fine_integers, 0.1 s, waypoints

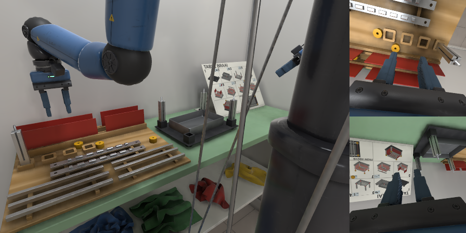R 432 -361 251, 47 53 -70, -75 66 0, 26. L 345 492 170, 0 -1 -100, -38 92 -1, 43. Base. Camera -284 260 362, 91 -20 -35, -22 -98 0
43208,-36126,25149,-9784,21791,4095,2644,34515,49199,16989,6102,-30774,108,4265,0,0,0

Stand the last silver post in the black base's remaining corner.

43173,-36066,25151,-9904,21700,4037,2644,32423,54176,16963,6955,-30581,-66,4265,0,-42,-3
